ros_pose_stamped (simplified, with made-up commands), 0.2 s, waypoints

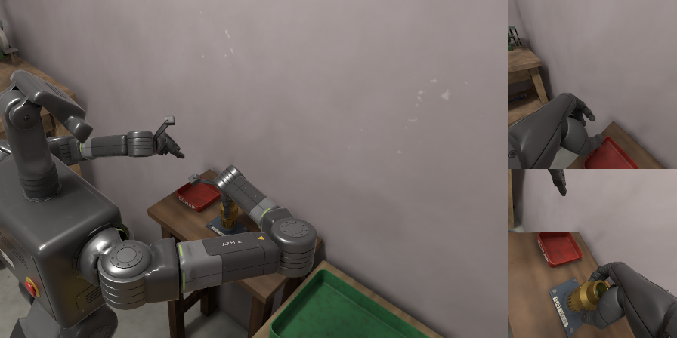R 486 -59 98, 0 -1 -100, 85 52 -1, 49, tips 15 14 125, 24 78 125, 6 78 125, -10 41 61, -21 40 55. L 501 181 177, 60 -28 -75, -42 -91 0, 16, tips 15 -25 124, 15 -68 125, 6 -44 75, -9 -40 66, -21 -39 60. Base. Camera -246 -673 1040, 63 46 -63, 64 -77 8
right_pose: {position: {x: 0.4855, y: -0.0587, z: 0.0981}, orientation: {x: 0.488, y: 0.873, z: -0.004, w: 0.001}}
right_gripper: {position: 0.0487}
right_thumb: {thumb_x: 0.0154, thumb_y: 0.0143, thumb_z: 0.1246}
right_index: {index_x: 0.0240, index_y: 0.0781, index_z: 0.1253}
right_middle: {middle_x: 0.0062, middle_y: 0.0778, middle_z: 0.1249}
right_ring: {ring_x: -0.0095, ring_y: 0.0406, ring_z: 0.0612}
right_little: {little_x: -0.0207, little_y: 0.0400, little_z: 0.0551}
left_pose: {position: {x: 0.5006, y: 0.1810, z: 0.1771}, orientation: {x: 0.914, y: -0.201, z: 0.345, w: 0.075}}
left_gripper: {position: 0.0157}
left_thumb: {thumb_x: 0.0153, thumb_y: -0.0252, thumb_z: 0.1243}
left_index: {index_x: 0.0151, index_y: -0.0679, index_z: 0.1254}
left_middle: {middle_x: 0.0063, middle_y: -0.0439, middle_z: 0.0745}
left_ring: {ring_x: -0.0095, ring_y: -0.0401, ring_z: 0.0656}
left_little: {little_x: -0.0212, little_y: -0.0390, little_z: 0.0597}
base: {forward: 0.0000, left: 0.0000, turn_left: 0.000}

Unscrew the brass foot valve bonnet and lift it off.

right_pose: {position: {x: 0.4856, y: -0.0586, z: 0.0977}, orientation: {x: 0.332, y: 0.943, z: 0.000, w: -0.001}}
right_gripper: {position: 0.0336}
right_thumb: {thumb_x: 0.0168, thumb_y: 0.0494, thumb_z: 0.1146}
right_index: {index_x: 0.0224, index_y: 0.0603, index_z: 0.1219}
right_middle: {middle_x: 0.0059, middle_y: 0.0602, middle_z: 0.1201}
right_ring: {ring_x: -0.0095, ring_y: 0.0406, ring_z: 0.0589}
right_little: {little_x: -0.0207, little_y: 0.0400, little_z: 0.0533}
left_pose: {position: {x: 0.5006, y: 0.1811, z: 0.1769}, orientation: {x: 0.914, y: -0.201, z: 0.345, w: 0.075}}
left_gripper: {position: 0.0159}
left_thumb: {thumb_x: 0.0153, thumb_y: -0.0249, thumb_z: 0.1243}
left_index: {index_x: 0.0156, index_y: -0.0688, index_z: 0.1251}
left_middle: {middle_x: 0.0062, middle_y: -0.0440, middle_z: 0.0741}
left_little: {little_x: -0.0208, little_y: -0.0389, little_z: 0.0592}
base: {forward: 0.0000, left: 0.0001, turn_left: 0.000}
